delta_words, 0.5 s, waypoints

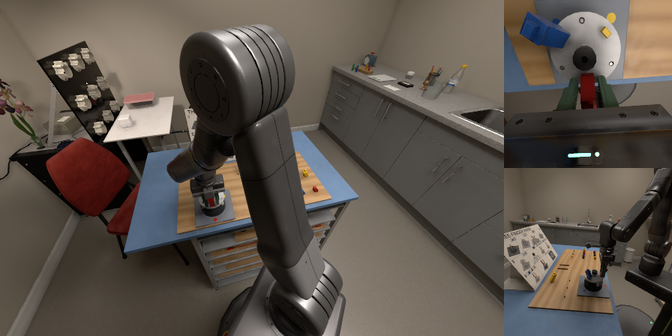R -153 574 423, 0 100 0, 97 0 26, 31. Base. Head 31 43. Camera 675, 0 68 73, 100 0 0

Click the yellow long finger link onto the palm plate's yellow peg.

R left 7 up 72 away 28 ccw 3 open 11 B500500500
